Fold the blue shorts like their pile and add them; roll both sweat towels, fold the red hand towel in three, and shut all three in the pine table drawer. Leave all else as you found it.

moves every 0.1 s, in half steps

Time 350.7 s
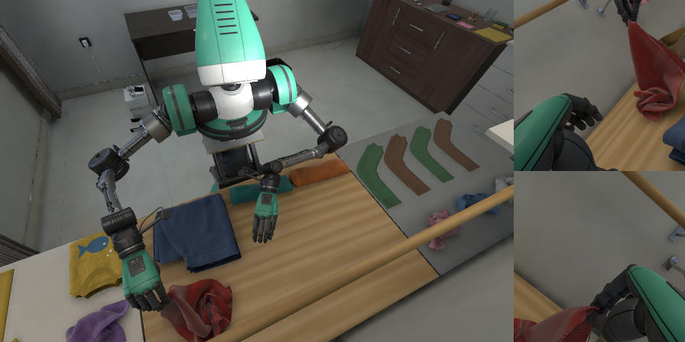C553 R444667277523589460544454423001t515539624i520556627m504554627r488547621l472549610e376665379 L504697333492587451515550586070t515495624i521411625m504411625r488410622l473410609e581681426

R514438509494502495500
R512444509492502496500
R512454509493502498500i499475489
R508466507496502498500
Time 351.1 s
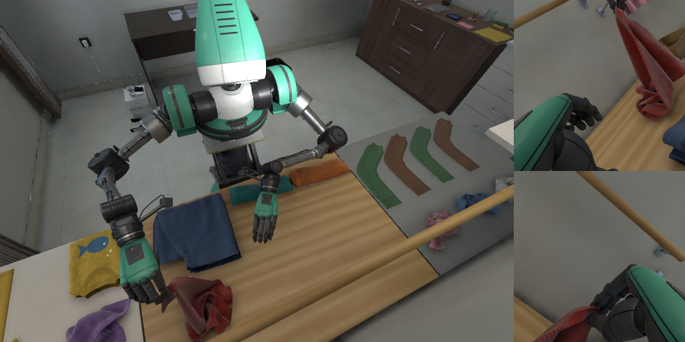C553 R446656278525586455541449425001t515539624i520556627m504554627r488547621l472549610e377663378 L504697333492587451515550586070t515495624i521411625m504411625r488410622l473410609e581681426

R505476504
R504488502499500498500
hold
hold
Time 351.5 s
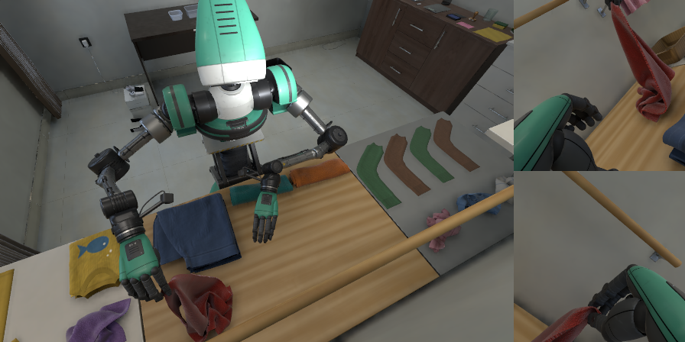C553 R447653279525585454541447425001t516539624i523556627m504554627r488547621l472549610e377663377 L504697333492587451515550586070t515495624i521411625m504411625r488410622l473410609e581681426

hold
hold
hold
hold
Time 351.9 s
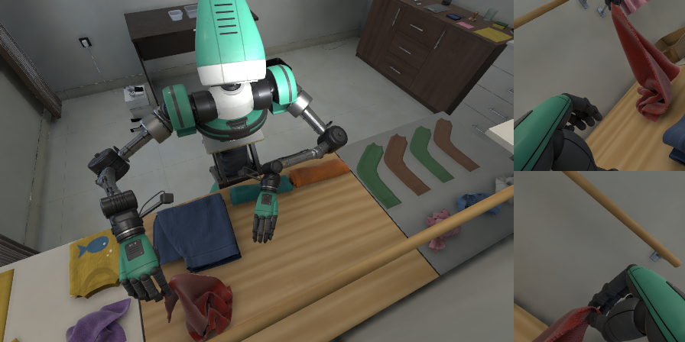C553 R447653279525585454541447425001t516539624i523556627m504554627r488547621l472549610e377663377 L504697333492587451515550586070t515495624i521411625m504411625r488410622l473410609e581681426

hold
hold
hold
hold
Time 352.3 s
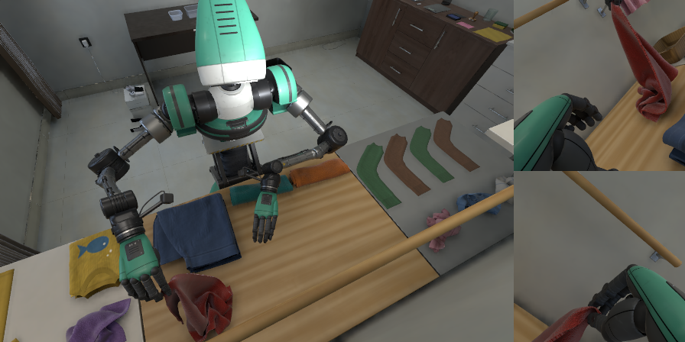C553 R447653279525585454541447425001t516539624i523556627m504554627r488547621l472549610e377663377 L504697333492587451515550586070t515495624i521411625m504411625r488410622l473410609e581681426

hold
hold
hold
hold
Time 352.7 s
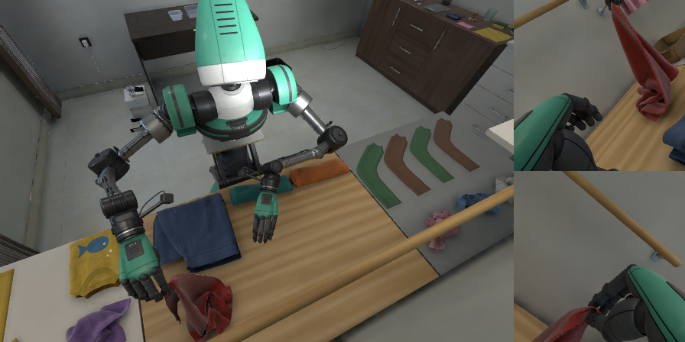C553 R447653279525585454541447425001t516539624i523556627m504554627r488547621l472549610e377663377 L504697333492587451515550586070t515495624i521411625m504411625r488410622l473410609e581681426

hold
hold
hold
hold
